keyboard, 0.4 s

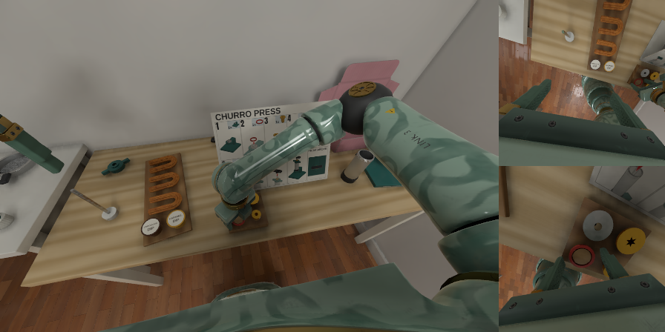R -36 515 202, 0 100 -1, 67 0 74, 66. L -377 210 155, 0 100 0, 97 0 25, 110. Base. Camera 1368, 0 78 62, 100 0 0

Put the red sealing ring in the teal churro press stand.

R> f3
